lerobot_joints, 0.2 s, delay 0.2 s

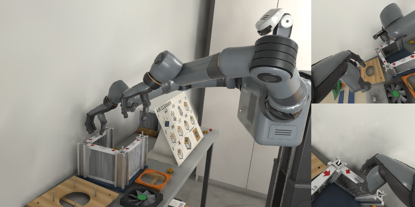R joints 71 39 -72 76 46 -71 79, 738 -123 187, -1 3 -100, 94 -34 -2, 34, tips 17 21 124, 26 72 125, 6 72 125, -15 72 121. L joints 122 78 -113 128 77 -51 69, 560 120 354, 0 -1 -100, -98 20 0, 31, tips 17 -13 124, 26 -79 125, 6 -43 74, -13 -40 67. Torso joints 746. Base. Camera 502 1084 697, -1 -96 -29, -100 0 6
{"right_j1.pos": 70.6, "right_j2.pos": 39.0, "right_j3.pos": -71.6, "right_j4.pos": 76.2, "right_j5.pos": 45.7, "right_j6.pos": -71.2, "right_j7.pos": 78.7, "right_grip.pos": 36, "right_thumb_x.pos": 16.9, "right_thumb_y.pos": 21.3, "right_thumb_z.pos": 123.6, "right_index_x.pos": 25.8, "right_index_y.pos": 72.0, "right_index_z.pos": 125.0, "right_middle_x.pos": 5.6, "right_middle_y.pos": 72.1, "right_middle_z.pos": 124.6, "right_ring_x.pos": -14.9, "right_ring_y.pos": 72.4, "right_ring_z.pos": 120.9, "left_j1.pos": 122.5, "left_j2.pos": 78.0, "left_j3.pos": -112.5, "left_j4.pos": 128.0, "left_j5.pos": 77.2, "left_j6.pos": -50.7, "left_j7.pos": 69.4, "left_grip.pos": 33, "left_thumb_x.pos": 16.7, "left_thumb_y.pos": -13.3, "left_thumb_z.pos": 123.5, "left_index_x.pos": 26.4, "left_index_y.pos": -78.8, "left_index_z.pos": 124.9, "left_middle_x.pos": 5.6, "left_middle_y.pos": -43.3, "left_middle_z.pos": 74.4, "left_ring_x.pos": -13.1, "left_ring_y.pos": -40.2, "left_ring_z.pos": 66.7, "t1.pos": 746.3, "forward.pos": 0.0, "left.pos": 0.0, "turn_left.pos": 0.0}

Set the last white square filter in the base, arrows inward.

{"right_j1.pos": 67.6, "right_j2.pos": 51.6, "right_j3.pos": -68.3, "right_j4.pos": 90.8, "right_j5.pos": 45.9, "right_j6.pos": -81.6, "right_j7.pos": 92.8, "right_grip.pos": 36, "right_thumb_x.pos": 16.9, "right_thumb_y.pos": 21.4, "right_thumb_z.pos": 123.6, "right_index_x.pos": 25.9, "right_index_y.pos": 72.8, "right_index_z.pos": 125.0, "right_middle_x.pos": 5.6, "right_middle_y.pos": 72.1, "right_middle_z.pos": 124.6, "right_ring_x.pos": -15.0, "right_ring_y.pos": 72.6, "right_ring_z.pos": 120.9, "left_j1.pos": 122.5, "left_j2.pos": 78.0, "left_j3.pos": -112.6, "left_j4.pos": 127.9, "left_j5.pos": 77.3, "left_j6.pos": -50.7, "left_j7.pos": 69.3, "left_grip.pos": 33, "left_thumb_x.pos": 16.3, "left_thumb_y.pos": -13.4, "left_thumb_z.pos": 123.5, "left_index_x.pos": 26.4, "left_index_y.pos": -79.2, "left_index_z.pos": 124.9, "left_middle_x.pos": 5.6, "left_middle_y.pos": -43.7, "left_middle_z.pos": 74.2, "left_ring_x.pos": -13.3, "left_ring_y.pos": -40.2, "left_ring_z.pos": 66.8, "t1.pos": 746.1, "forward.pos": 0.0, "left.pos": 0.0, "turn_left.pos": 0.0}
